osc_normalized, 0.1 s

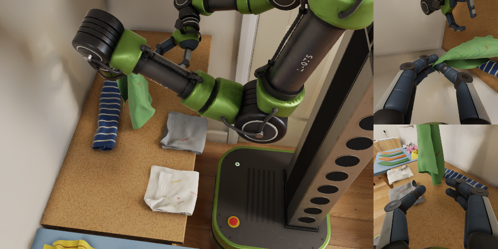R 427 -100 888, 48 83 -29, 87 -49 0, 39, tips 0 -29 146, 12 27 147, -12 27 147. L 496 30 1089, 14 -86 -49, -3 49 -87, 0, tips 0 5 145, 12 -4 147, -12 -5 147. Base. Camera 229 659 1697, 10 -56 -82, -99 -14 -3

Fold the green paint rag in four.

[0.004, 0.007, -0.001, 0.006, 0.000, 0.014, 0.39, 0.000, 0.000, 0.000, 0.000, 0.000, 0.000, 0.000, 0.000, 0.000, 0.003, 0.000, 0.004, 0.002, -0.012, -0.027, 1.00, 0.000, 0.000, 0.000, 0.000, 0.000, 0.000, 0.000, 0.000, 0.000, 0.000, 0.000, 0.000]
